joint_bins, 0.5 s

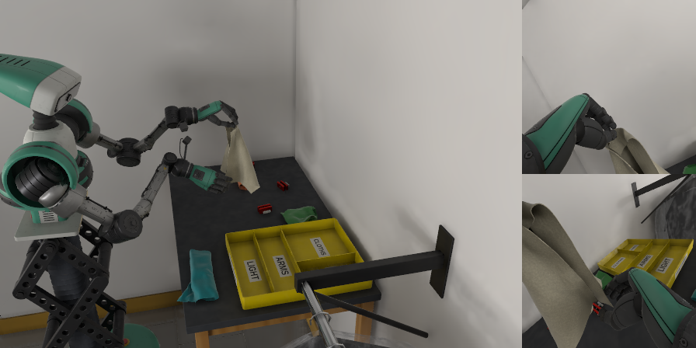R joints 40 -5 -59 83 -31 -83 138, 569 111 187, 73 44 -52, 51 -86 -1, 26, tips 15 26 124, 21 67 126, 4 68 125, -13 68 122, -28 70 109. L joints 42 25 -29 115 -9 -62 41, 617 138 398, 79 2 -62, -62 -1 -79, 0, tips 13 -36 125, 20 -50 125, 4 -51 125, -12 -47 122, -27 -49 109. Torso joints 346. Base. Camera 407 -1528 1069, 16 87 -47, 98 -19 -3

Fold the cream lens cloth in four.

132 129 125 125 131 128 131 51 128 132 128 128 123 128 128 124 128 128 123 128 128 124 128 128 128 128 128 128 128 128 0 128 128 128 128 128 128 128 128 128 128 128 128 128 128 128 128 128 128 128
